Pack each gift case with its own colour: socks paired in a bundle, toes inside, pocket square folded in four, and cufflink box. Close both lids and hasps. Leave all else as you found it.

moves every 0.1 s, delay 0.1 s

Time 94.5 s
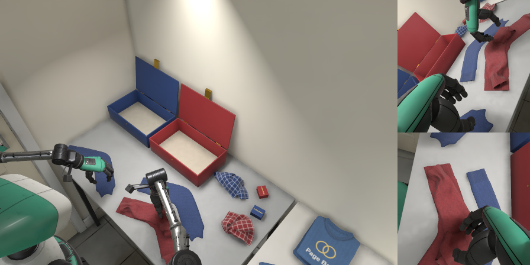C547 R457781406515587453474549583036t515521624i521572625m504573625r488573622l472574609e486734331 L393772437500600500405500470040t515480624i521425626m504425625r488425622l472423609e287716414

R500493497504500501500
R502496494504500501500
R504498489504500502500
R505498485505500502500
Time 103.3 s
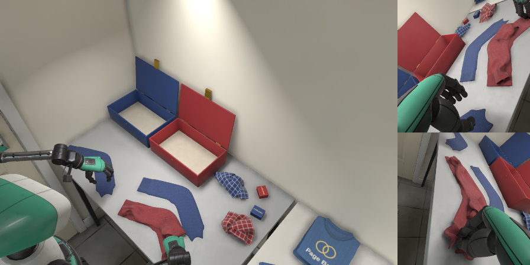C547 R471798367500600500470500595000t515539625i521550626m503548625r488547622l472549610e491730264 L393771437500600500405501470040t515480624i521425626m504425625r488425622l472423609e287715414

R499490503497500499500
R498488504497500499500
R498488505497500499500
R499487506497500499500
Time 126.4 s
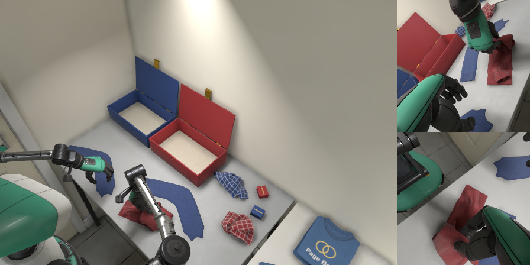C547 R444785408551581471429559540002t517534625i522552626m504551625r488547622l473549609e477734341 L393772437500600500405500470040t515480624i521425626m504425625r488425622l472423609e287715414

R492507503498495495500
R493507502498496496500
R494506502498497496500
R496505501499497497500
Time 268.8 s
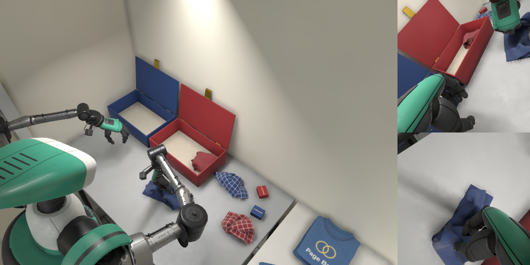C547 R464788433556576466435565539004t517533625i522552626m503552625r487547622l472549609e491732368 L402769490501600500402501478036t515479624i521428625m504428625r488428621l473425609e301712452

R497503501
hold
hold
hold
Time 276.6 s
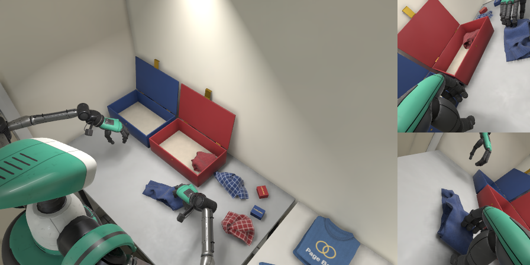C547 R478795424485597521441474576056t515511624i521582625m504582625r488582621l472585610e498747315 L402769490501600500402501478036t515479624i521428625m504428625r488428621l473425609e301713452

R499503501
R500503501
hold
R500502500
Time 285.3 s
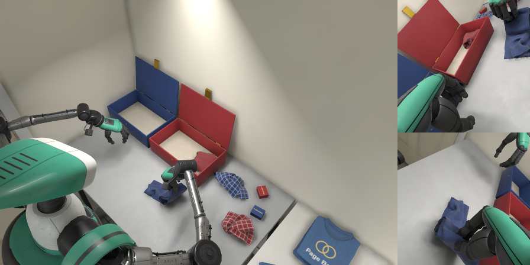C547 R469780432511599491424514564002t516534626i523550626m505551626r487548622l472549609e500739342 L402769490501600500402501478036t515479624i521428625m504428625r488428621l473425609e301713452

R490495504496497494500
R489496505496496494500
R488497506496496494500
R488497506496496494500
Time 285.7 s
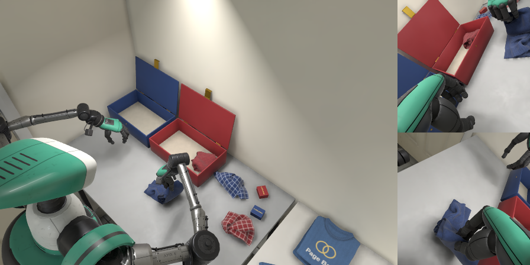C547 R465779433519597486423523559002t516533626i523550626m505551626r487548622l472549609e499737349 L402769490501600500402501478036t515479624i521428625m504428625r488428621l473425609e301713452

R487498505495496493500
R487499506495496493500
R486501506495496493500e492491521
R486502506496497493500
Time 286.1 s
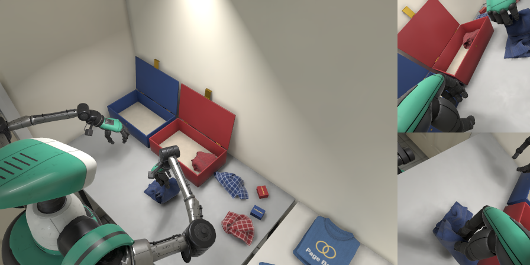C547 R460778435528594481422534552002t516533626i523550626m505551626r487548622l472549609e496735358 L402769490500600500402501478036t515479624i521428625m504428625r488428621l473425609e301713452

R486502506496497492500
R486503506496497492500
R487503506496497492500
R487505506496497493500
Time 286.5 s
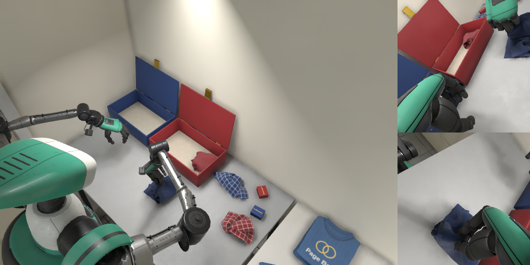C547 R455779438539589477424545547002t516533626i523550626m505551626r487548622l472549609e492732366 L402769490501600500402501478036t515479624i521428625m504428625r488428621l473425609e301712452

R487505506496497493500
R487505505496497493500
R487505505496497493500
R488506505497497493500
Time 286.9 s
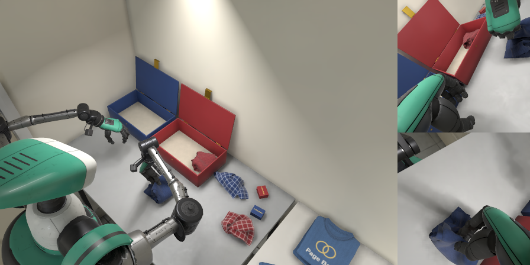C547 R450781440548583473427555540002t516533626i523550626m505551626r487548622l472549609e486731374 L402769490500600500402501478036t515479624i521428625m504428625r488428621l473425609e301712452

R489506505497497493500
R490507504497497493500
R491507503497497494500
R492507503498498495500
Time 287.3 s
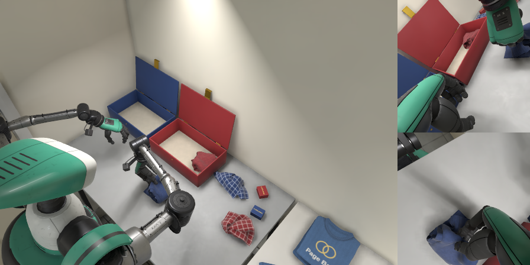C547 R446783442557577471431564535002t516534626i523550626m505551626r487548622l472549609e480730380 L402769490500600500402501478036t515479624i521428625m504428625r488428621l473425609e301712452

R493507503499498495500
R493507503499498496500
R494506503498499497500
R495505502498499497500
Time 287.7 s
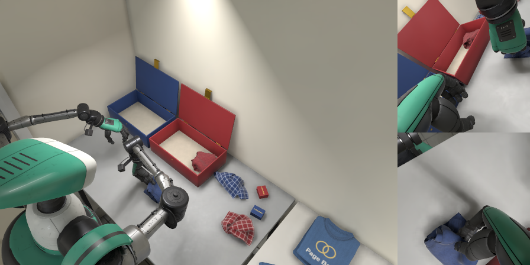C547 R443786443563572471435570531002t516534626i523550626m505551626r487548622l472549609e475730383 L402769490501600500402501478036t515479624i521428625m504428625r488428621l473425609e301712452

R497503501
hold
hold
hold
hold
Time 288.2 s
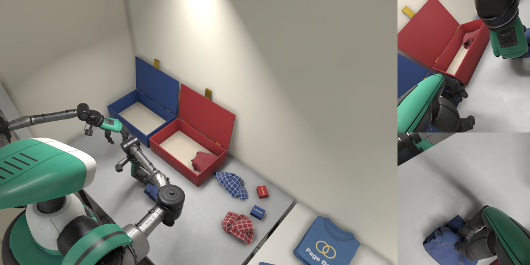C547 R442787444565570470437572529002t516534626i523550626m505551626r487548622l472549609e473731385 L402769490501600500402501478036t515479624i521428625m504428626r488428621l473425609e301712452

R498500500t502531487i496486494m500493496r500501500l500502501
R497500501t501514494i498503500m499504498r499511501l498509502
R496500501t500494499i500516500m500513500r499523502l499519501
R497499502t501486500i502519500m500516500r499524501l501520500
R497499502t500483500i501518498m501515499r501514499
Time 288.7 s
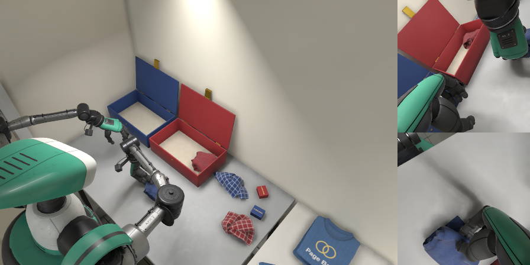C547 R441788444565570470437572529006t515535624i521557626m504557625r486559623l470559611e472731386 L402769490501600500402501478036t515479624i521428625m504428625r488428621l473425609e301712452

R497499501t500491500i500510499m500510500l501507499
R496500501i500503500l501504499
R497500501t500501500m500501501
R498500501i500499500
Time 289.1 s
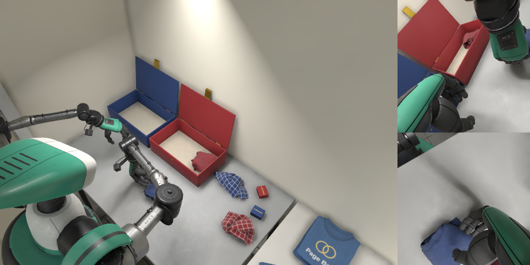C547 R440787445565570470437572529037t515520624i521574625m504573625r487573622l472573609e471731386 L402769490501600500402501478036t515479624i521428625m504428625r488428621l473425609e301712452

hold
hold
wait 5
R499498500 Lt500501500i500499500m500499500r500498500l500499500
R497496501 Lt500507500i500493500m500493500r500493500l500493500
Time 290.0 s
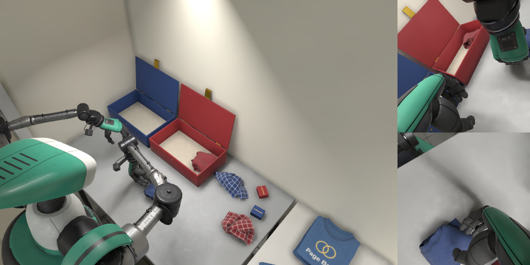C547 R439787445565570470437572529036t515521624i521572625m504572626r487573622l473575609e470731387 L402769490501600500402501478036t515479624i521428625m504428626r488428621l473425609e301712452

R496495502 Lt500512500i500488500m500488500r500488500l500489500
R496495502 Ll500493500
R496494502 Ll500495499
R496493501500500501500
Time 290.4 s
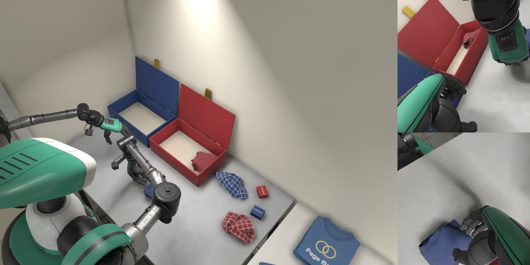C547 R438786446565570470437572529036t515521624i521572625m504572626r487573622l473575609e469730387 L402769490501600500402501478058t515490624i521416625m504416626r488416621l473415610e301712452

R496493501501501501500e500493502
R496493501501501501500e501490502
R497493501501500501500e502489502
R498493501500500502500e502491501
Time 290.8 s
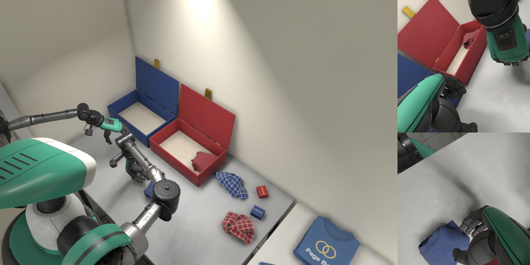C547 R436783447564571471436571530036t515521624i521572625m504572626r487573622l473575609e469728388 L402769490501600500402501478060t515491624i521416625m504416625r488415621l473413609e301712452

R498492501501501502500
R498491501501501503500
R499492500501501503500
R500492500501501503500
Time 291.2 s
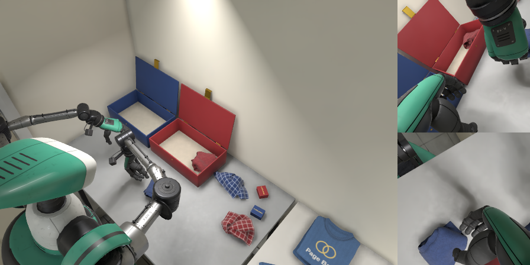C547 R435780447562573471434568531036t515521624i521572625m504572626r487573622l473575609e470725388 L402769490501600500402501478060t515491624i521416625m504416625r488415621l473413609e301712452

R500491500501502503500
R500491500501502503500e504503497
R501491499502502503500
R503491497502502504500
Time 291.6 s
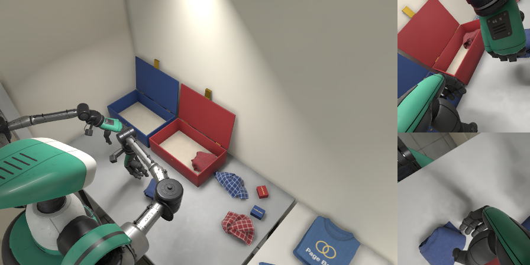C547 R435777447558576471432565534036t515521624i521572625m504572626r487573622l473575609e472725387 L402769490501600500402501478060t515491624i521416625m504416625r488415621l473413609e301712452

R508489495503503506500 L501499498500501501500
R512489492504504507500 L502499497500502501500
R518489489506505509500 L504499496500503501500
R523488486506506510500 L505499495499503501500
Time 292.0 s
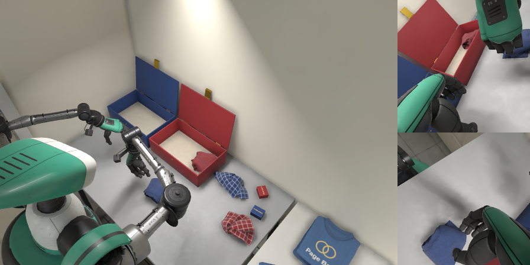C547 R438773445550582473429557540036t515521624i521572625m504572626r487573622l473575609e478726383 L402769489500600500402500480060t515491624i521416625m504416625r488415621l473413609e302712453

R527488483507508511500 L505499494499504501500
R529489481507509512500 L505499494500504502500
R532490479507509512500 L506499493500505502500
R533490478507510511500 L507499492500505502500
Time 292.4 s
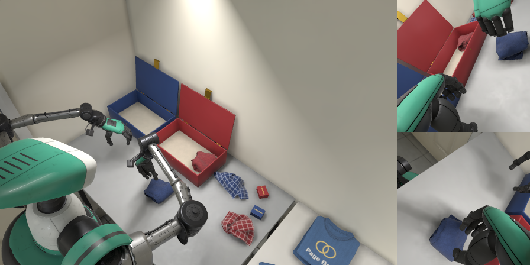C547 R449768438534591477426540554036t515521624i521572625m504572626r487573622l473575609e490729370 L404769487498600500401497485060t515491624i521416625m504416625r488415621l473413609e303711454

R533492478507511510500 L507499492500505501500
R532493478507511509500 L508499491500506501500
R529495479505511507500 L508499491499506502500
R527497481504511505500e512499461 L508499491499505502500
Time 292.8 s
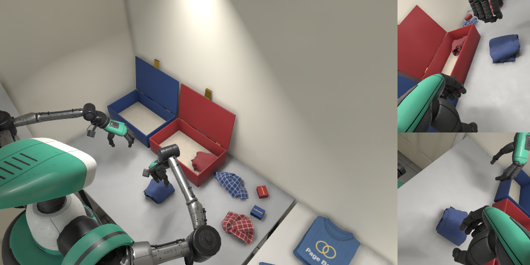C547 R461765429518597484431524568036t515521624i521572625m504572626r487573622l473575609e500732350 L407769484496600500400496493060t515491624i521416625m504416625r488415621l473413609e306710457

R524499482503511504500 L508500491500505502500
R523499482503512503500 L509500489500505501500e508494507
R522500482503513502500 L510500488500506501500e510492508
R523500482503514502500 L511500487500506501500
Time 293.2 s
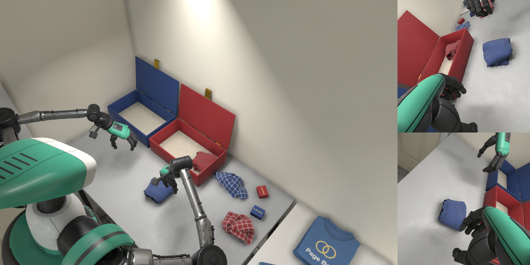C547 R471765422511598486441517579036t515521624i521572625m504572626r487573622l473575609e504732335 L411769480493600499400493500060t515491624i521416625m504416625r488415621l473413609e310709459

R522501482503515502500 L512501486500506501500
R522500483504515501500 L513500485500506501500
R521500483504515501500 L513500485500506501500
R520499482504516501500 L514501484500506502500
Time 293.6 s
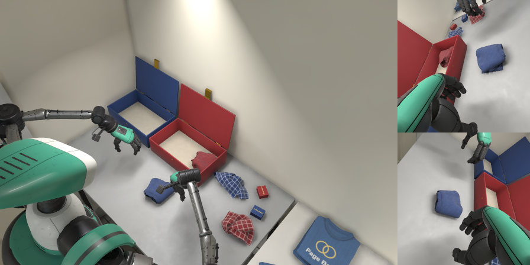C547 R479765415506599490459512590036t515521624i521572625m504572626r487573622l473575609e505731321 L416769474491600500401491509060t515491624i521416625m504416625r488415621l473413609e314706462

R520500482503516501500 L515501484500506502500
R520500483503516501500 L515501484500507501500
R520500484503516501500 L515501484500507501500
R519500484503516501500 L515501484500506501500
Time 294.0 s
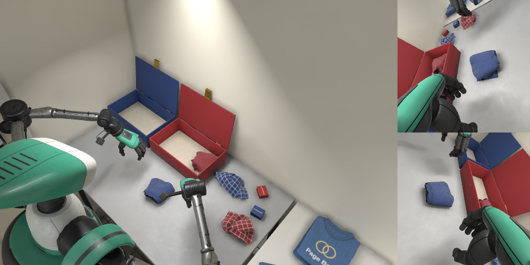C547 R487765408503600494480507598036t515521624i521572625m504572626r487573622l473575609e503728307 L422769468489599501402489518060t515491624i521416625m504416625r488415621l473413609e321704465

R518500485503516501500 L515501484501506501500
R518500485503516501500 L514501485501506501500e519491507
R517500486503515501500 L514501485500506502500
R517500487503514501500 L514501486500505502500
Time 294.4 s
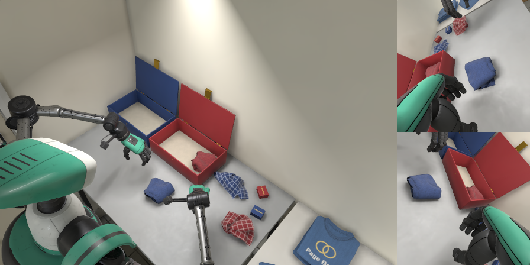C547 R495765402501600498502502600036t515521624i521572625m504572626r487573622l473575609e501723296 L427770461487599503404487526060t515491624i521416625m504416625r488415621l473413609e328701468

R517499488502514500500 L514501487500505501500
R516500488501514500500 L514501488500505501500
R515500489501513500500 L514501487500505501500
R515501490501513501500 L513501487501505501500
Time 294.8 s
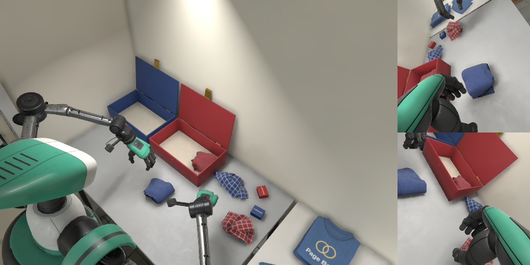C547 R501765397500600501521499598036t515521624i521572625m504572626r487573622l473575609e498718289 L433770456485599504407485533060t515491624i521416625m504416625r488415621l473413609e336699470

R515502490501512500500 L513502488501505501500
R514502491500512500500 L513501489501505501500
R513501492500512500500 L512501489500504501500
R513501493500512500500 L511501489500504501500
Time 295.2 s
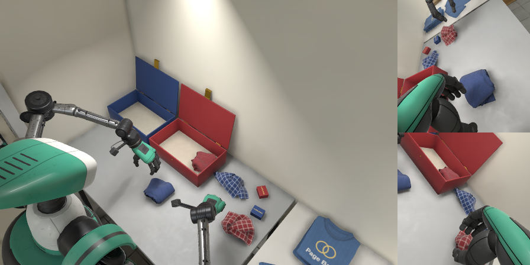C547 R507766394500600502538499593036t515521624i521572625m504572626r487573622l473575609e496715285 L439771451484598507410483539060t515491624i521416625m504416625r488415621l473413609e344698472

R512501493500511500500 L511502489500504501500e518495500
R512502493499510500500 L511502490501504501500
R511501494499510500500 L511501491501503500500
R510503495499509500500 L510503491500503500500
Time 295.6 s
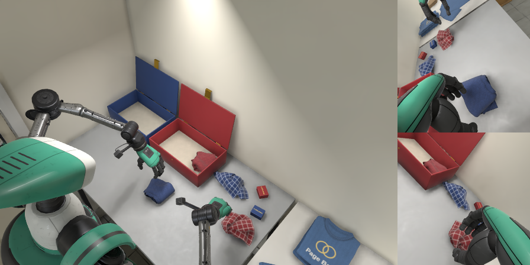C547 R512766391499600502551499586036t515521624i521572625m504572626r487573622l473575609e495713284 L443772447483598508412481544060t515491624i521416625m504416625r488415621l473413609e351696472

R509501496499509499500 L510501492500503500500
R509501496499508499500 L509500492500503501500
R508501496500507500500 L508500493501503501500
R508501496500507500500 L507500493
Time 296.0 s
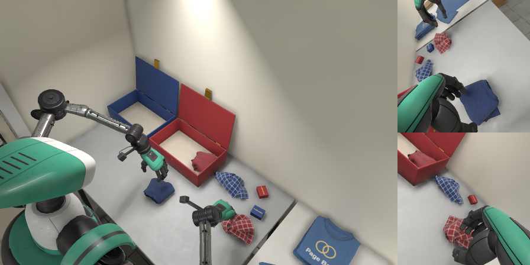C547 R516767389500600501561500579036t515521624i521572625m504572626r487573622l473575609e495713284 L447772444482598509414480547060t515491624i521416625m504416625r488415621l473413609e357697472

R506501497499506500500 L506501494500502500500
R505501498499505500500 L506501495500502500500
hold
L501500499
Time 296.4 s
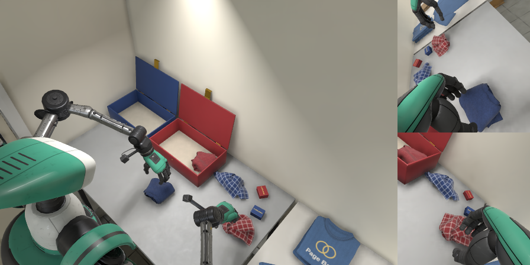C547 R518768388500600500567500574036t515521624i521572625m504572626r487573622l473575609e495713284 L450773442482598510416479550060t515491624i521416625m504416625r488415621l473413609e361697471

hold
hold
hold
L503501498500501500500
L505503495500502501500
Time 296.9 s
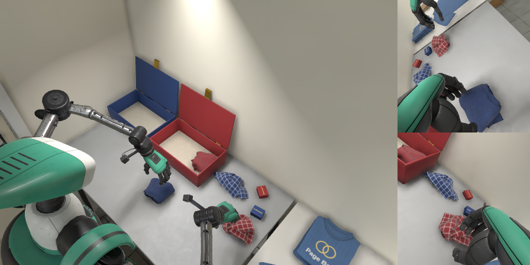C547 R518768388500600500567500574036t515521624i521572625m504572626r487573622l473575609e495713284 L449773442482598510416479550060t515491624i521416625m504416625r488415621l473413609e361697471

L508505492500503501500
L509506491501503500500
L510508491501504500500
L510509491501504501500e517501497
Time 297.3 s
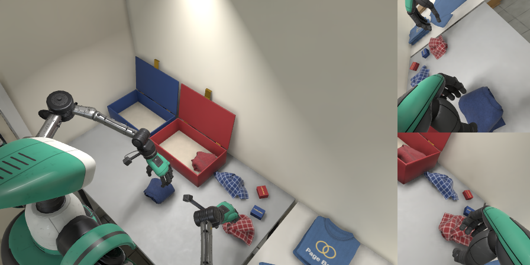C547 R518768388500600500567500574036t515521624i521572625m504572626r487573622l473575609e495713284 L452775439482598511418478553060t515491624i521416625m504416625r488415621l473413609e366698471

L511510490500504501500e519501496
L510511490500504500500
L509512492500504500500
L507514493501503501500
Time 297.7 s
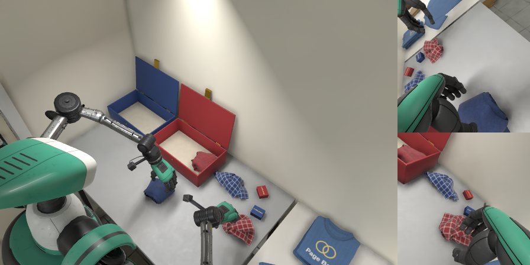C547 R518768388500600500567500574036t515521624i521572625m504572626r487573622l473575609e495714284 L457779435481597513421477557060t515491624i521416625m504416625r488415621l473413609e373699469

L505514495501503501500
L503515497501503500500
L501515499501503500500
L500515499
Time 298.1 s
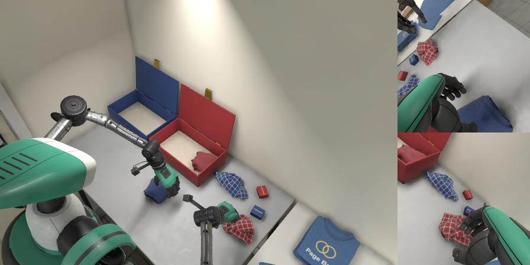C547 R518768388500600500567500574036t515521624i521572625m504572626r487573622l473575609e495714284 L459785433481597515424476560060t515491624i521416625m504416625r488415621l473413609e377702468

L500514500500502500500
L499514501500502500500
L498514501
L498512502501501501500
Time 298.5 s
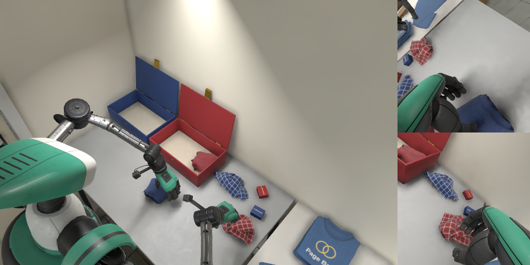C547 R518768388500600500567500574036t515521624i521572625m504572626r487573622l473575609e495714284 L459791433481597516426475563060t515491624i521416625m504416625r488415621l473413609e379705468

L498511502e503502499
L498508502
hold
L499501500
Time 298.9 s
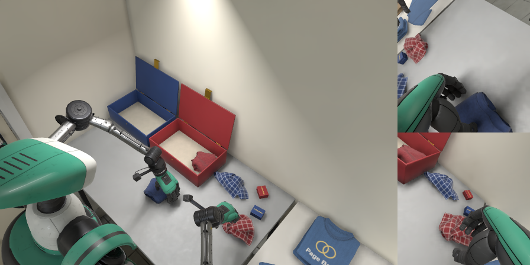C547 R518768388500600500567500574036t515521624i521572625m504572626r487573622l473575609e495714284 L458795434480596517427474563060t515491624i521416625m504416625r488415621l473413609e380707468

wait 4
L500500500
hold
L500501500
L499502500
L499502500
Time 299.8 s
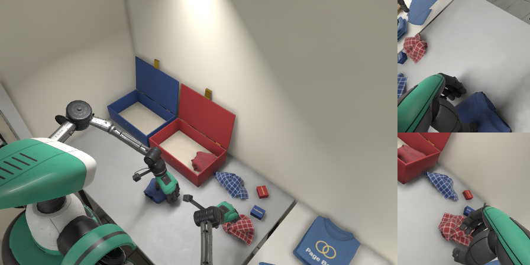C547 R518768388500600500567500574036t515521624i521572625m504572626r487573622l473575609e495714284 L458796434480596517427474563060t515491624i521416625m504416625r488415621l473413609e380707468

L499502501
L500502501
L500502501
L499502500
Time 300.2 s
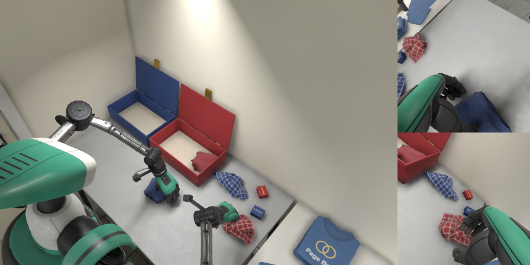C547 R518768388500600500567500574036t515521624i521572625m504572626r487573622l473575609e495714284 L458797434480596517427474563060t515491624i521416625m504416625r488415621l473413609e380708468

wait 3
L499503500
Lm501500499
L499502500m501499500
hold
L499502501
Li500498501m499500500
hold
hold
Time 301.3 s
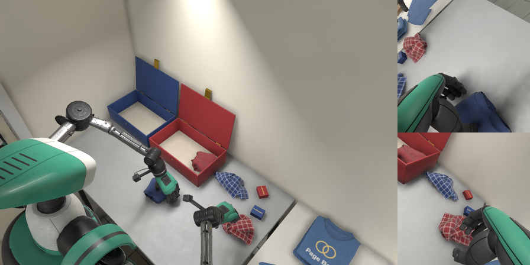C547 R518768388500600500567500574036t515521624i521572625m504572626r487573622l473575609e495714284 L458797434481597517427474563060t515491624i521417626m504415625r488415621l473413609e379708468

hold
Lt500497500i500501500m500503500r500503500l500504500
Lt500494500i500503499m500505500r500505500l500507500
Lm500505500r500505500l500506500
Lt500495500i500505500m500505500r500505500l500506500
Lt500496500i500505500m500505500r500505500l500507500
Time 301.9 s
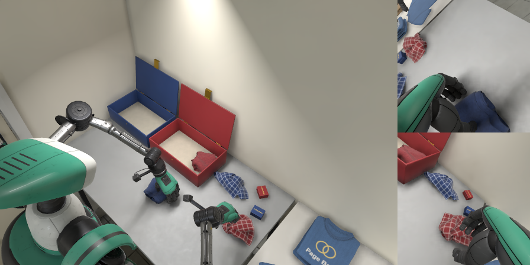C547 R518768388500600500567500574036t515521624i521572625m504572626r487573622l473575609e495714284 L458797434480597517427474563053t515487624i521419625m504420625r488420621l473419609e379708468

Lt500496500i500505500m500505500r500505500l500506500
Lt500496500i500505500m500505500r500505500l500506500
Lt500496500i500504500m500505500r500505500l500505500
Lt500495500i500504500m500505500r500505500l500505500
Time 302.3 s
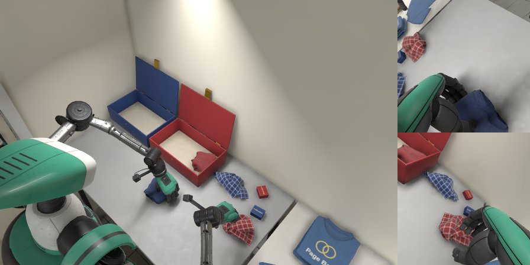C547 R518768388500600500567500574036t515521624i521572625m504572626r487573622l473575609e495714284 L457797435480597517427474563044t515484624i521425625m504426625r488426621l473427609e380708468

Lt500495500i500504500m500505500r500505500l500505500
L499501500t500495500i500504500m500505500r500505500l500504500
Lt500494500i500504500m500505500r500505500l500504500
Lt500494500i500504500m500505500r500505500l500504500
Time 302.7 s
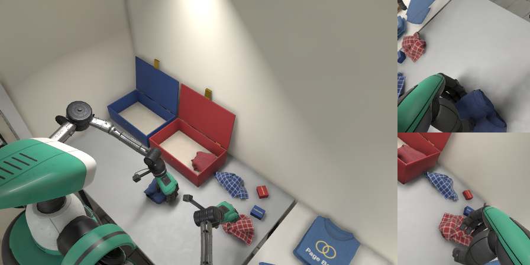C547 R518768388500600500567500574036t515521624i521572625m504572626r487573622l473575609e495714284 L457797435480596517427474563035t515481625i521430625m504432625r488432621l473433609e380708468

L500501500t500493500i500504500m500505500r500505500l500504500
L500502500t500493499i500504500m500505500r500505500l500504500
Lt500492499i500504500m500505500r500505500l500504500
Lt500497499i500505500m500506500r500505500l500504500
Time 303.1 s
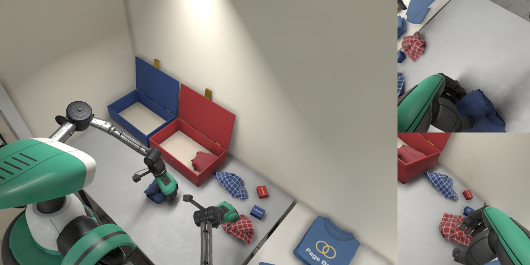C547 R518768388500600500567500574036t515521624i521572625m504572626r487573622l473575609e495714284 L457798435480596517427474563027t515478625i521434625m504438626r488438621l473438609e379708468

Li500505500m500506500r500505500l500504500
L500502500i500505500m500506500r500505500l500504500
Li500505500m500507499r500505500l500504500
Li500506500m501507499r500505500l500504500
